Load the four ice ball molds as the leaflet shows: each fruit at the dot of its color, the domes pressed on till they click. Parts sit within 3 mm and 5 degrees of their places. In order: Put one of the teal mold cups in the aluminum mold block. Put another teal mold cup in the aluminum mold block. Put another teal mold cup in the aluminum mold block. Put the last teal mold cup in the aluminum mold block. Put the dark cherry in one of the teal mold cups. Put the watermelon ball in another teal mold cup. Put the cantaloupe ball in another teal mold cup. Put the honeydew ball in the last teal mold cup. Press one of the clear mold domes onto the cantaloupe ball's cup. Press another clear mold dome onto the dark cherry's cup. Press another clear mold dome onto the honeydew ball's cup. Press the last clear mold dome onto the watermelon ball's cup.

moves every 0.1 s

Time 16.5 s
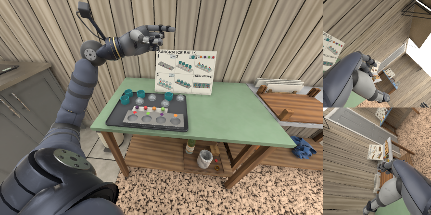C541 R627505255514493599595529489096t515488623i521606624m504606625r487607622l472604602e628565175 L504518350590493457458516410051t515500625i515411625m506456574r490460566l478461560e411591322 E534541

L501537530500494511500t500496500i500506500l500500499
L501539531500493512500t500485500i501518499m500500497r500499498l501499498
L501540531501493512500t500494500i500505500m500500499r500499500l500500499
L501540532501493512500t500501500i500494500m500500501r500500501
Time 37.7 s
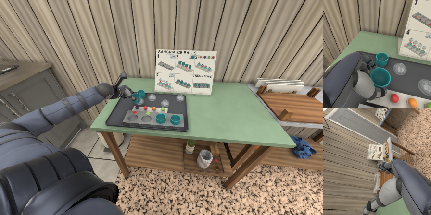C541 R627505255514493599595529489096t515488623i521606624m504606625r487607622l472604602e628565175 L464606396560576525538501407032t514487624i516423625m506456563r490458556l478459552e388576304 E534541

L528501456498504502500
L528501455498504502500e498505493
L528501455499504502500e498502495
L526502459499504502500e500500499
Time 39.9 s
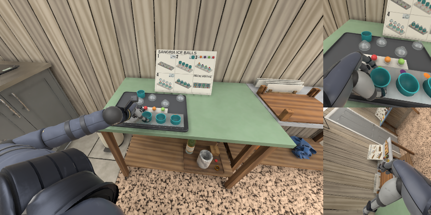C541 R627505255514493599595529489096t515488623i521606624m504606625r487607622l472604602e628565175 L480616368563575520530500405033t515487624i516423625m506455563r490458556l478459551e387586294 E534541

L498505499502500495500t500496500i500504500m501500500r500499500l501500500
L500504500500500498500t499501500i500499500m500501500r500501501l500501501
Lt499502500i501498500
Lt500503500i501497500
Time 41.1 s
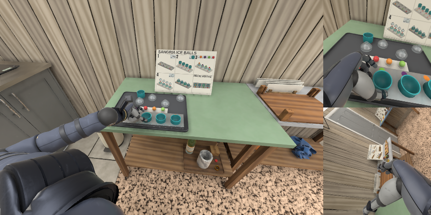C541 R627505255514493599595529489096t515488623i521606624m504606625r487607622l472604602e628565175 L477613368567572521530500405043t515493625i515414626m506456573r490460564l479462557e386588289 E534541

L481481529r500500502l500500502e496482510
L481488542500499500500m500500501e499481518
L483496549e503479525
L485499552500499500500l500499501e505476529
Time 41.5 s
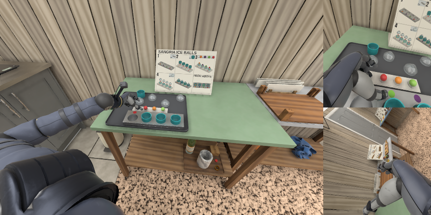C541 R627505255514493599595529489096t515488623i521606624m504606625r487607622l472604602e628565174 L469609387567572521530500405043t515493625i515414626m506456574r490460566l478462559e385579297 E534541

L485500552500498500500e507471531
L484500552e509464532
L484500551e513454534
L484500550501498501500
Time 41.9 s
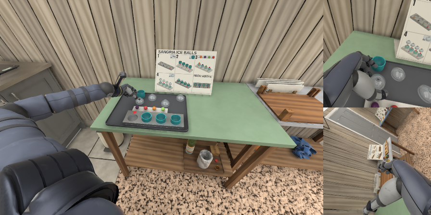C541 R627505255514493599595529489096t515488623i521606624m504606625r487607622l472604602e628565174 L463609410566571522532500405043t515493625i515414626m506456574r490460566l478461559e389563311 E534541

L484500546
L488500536
L493500524500499500500
L496500511
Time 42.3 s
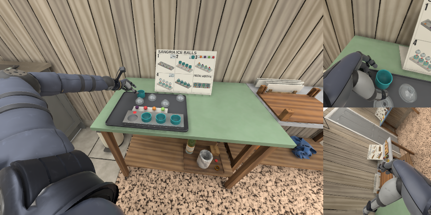C541 R627505255514493599595529489096t515488623i521606624m504606625r487607622l472604602e628565174 L459608424566572523533500406043t515493625i515413626m506456574r490460566l478461559e400544324 E534541

L497500503
hold
hold
L502504503
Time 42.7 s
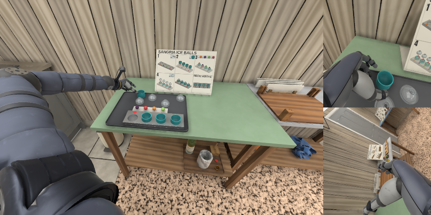C541 R627505255514493599595529489096t515488623i521606624m504606625r487607622l472604602e628565174 L458609424566571524534500406043t515493625i515413626m506456574r490460566l478461559e401543324 E534541

L505509506
L507513508
L508515508
L508514507
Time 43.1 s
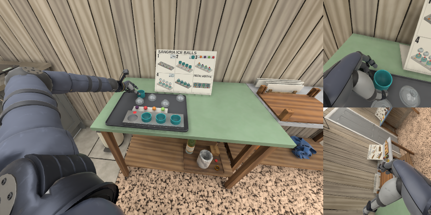C541 R627505255514493599595529489096t515488623i521606624m504606625r487607622l472604602e628565174 L462615427566572523533500406043t515493625i515413626m506456574r490460566l478461559e406544329 E534541

L507511505t500497500i500503500
L506509503500499501500t500496500i500504500e506505505
L505508502e506503505
L504505501500500500500t500497500i500504500e504502503
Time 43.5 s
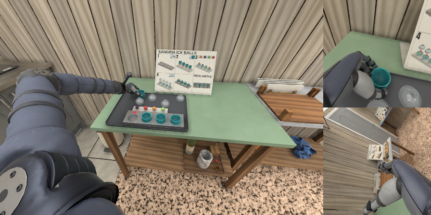C541 R627505255514493599595529489096t515488623i521606624m504606625r487607622l472604602e628565174 L464619429565572524534500406038t515490625i515417626m506456574r490460566l478461559e409547331 E534541

Lt500497500i500505500e501501501
Lt500497500
Lt500497500i500505500
Lt500501500i500501500
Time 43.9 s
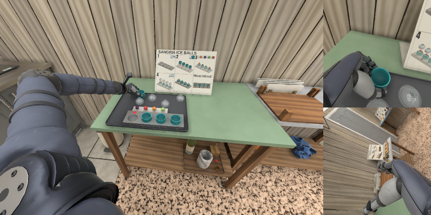C541 R627505255514493599595529489096t515488623i521606624m504606625r487607622l472604602e628565174 L464619429565572524534500406034t515488625i515421626m506456574r490460566l478461559e410547332 E534541

Lt501495499i501506499m500500499r500500499
Lt501489499i501511499m500500497r500500497l501500497
Lt501485498i502514498
L500498500m500500497r500500497
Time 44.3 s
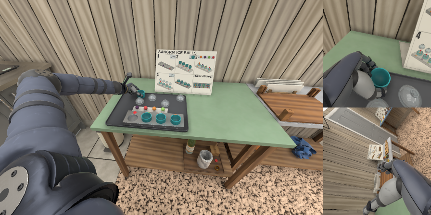C541 R627505255514493599595529489096t515488623i521606624m504606625r487607622l472604602e628565174 L464619429565572524534500406032t515487624i515423625m506456572r490460563l479461557e410547332 E534541

L500492500t501484498i502515497m500500497r500500497l501499498
L501483499m500500497l501499498
L500473491m500500497r500500497l500500498
L499469481500500501500i501515498m500500497r500500497l500500498
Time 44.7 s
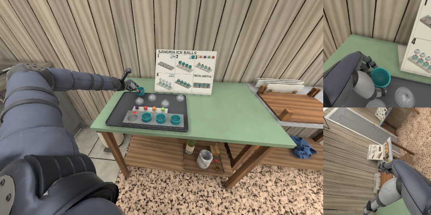C541 R627505255514493599595529489096t515488623i521606624m504606625r487607622l472604602e628565174 L464610426565572524534500406032t515487624i516423625m506456568r490460560l479460554e408542329 E534541

L497479469499500502500e470498473
L497491460499500502500m500500497r500499497l500499498e461531467
L500499457499500502500e459567461
L501501458499500502500e472578462
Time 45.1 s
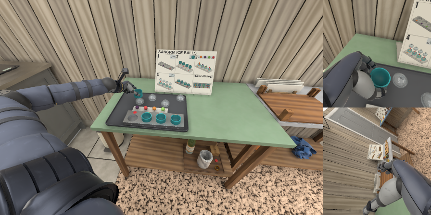C541 R627505255514493599595529489096t515488623i521606624m504606625r487607622l472604602e628565174 L464606410563574523535500406032t515487624i515423625m506456565r490459557l478459552e392555316 E534541

L499501459499500503500m500499498r500499499l500499499e485570464
L497500455499500503500
L497499450499500503500
L495500448498500503500r499499499
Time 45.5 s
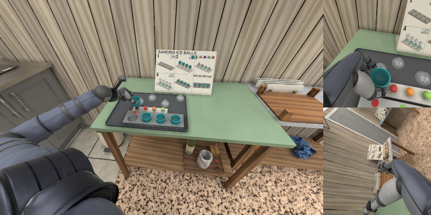C541 R627505255514493599595529489096t515488623i521606624m504606625r487607622l472604602e628565174 L462606389559577523535501406033t515487624i515423625m506455563r490458557l478458551e387581299 E534541

L496500450498500503500
L497502455499500503500e495516467
L497505463499500503500e496511472
L497511476e498508479
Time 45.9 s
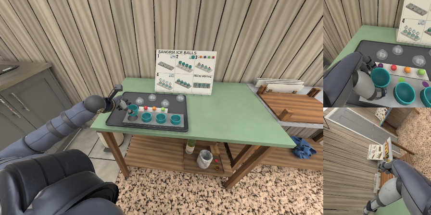C541 R627505255514493599595529489096t515488623i521606624m504606625r487607622l472604602e628565174 L461607372556580522535501406033t515487624i515423625m506455563r490458556l478458551e385590285 E534541

L498514489
L499509497
hold
hold
L499500500
